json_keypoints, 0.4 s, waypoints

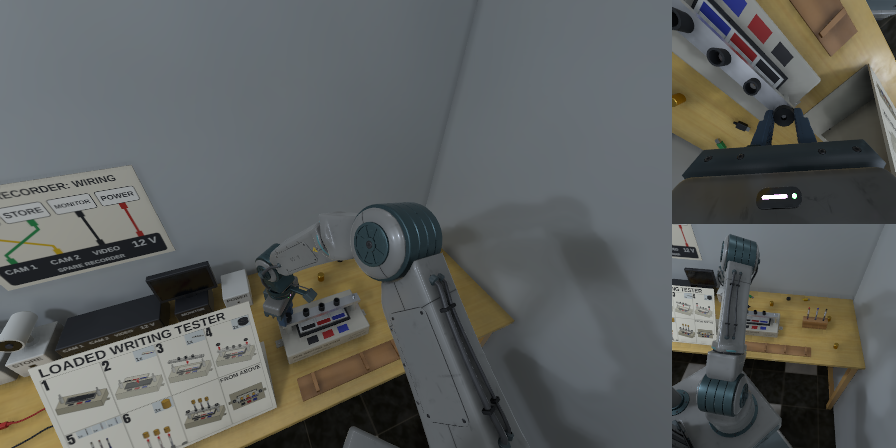R 355 479 877, 0 0 -100, -100 -7 0, 29. Base. Camera 2 183 1570, 72 29 -63, 38 -93 0
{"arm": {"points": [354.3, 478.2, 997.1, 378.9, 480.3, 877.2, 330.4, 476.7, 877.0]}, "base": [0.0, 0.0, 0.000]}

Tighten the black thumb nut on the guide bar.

{"arm": {"points": [354.7, 477.8, 995.3, 386.5, 479.0, 875.4, 324.1, 475.3, 875.1]}, "base": [0.2, 0.0, 0.000]}
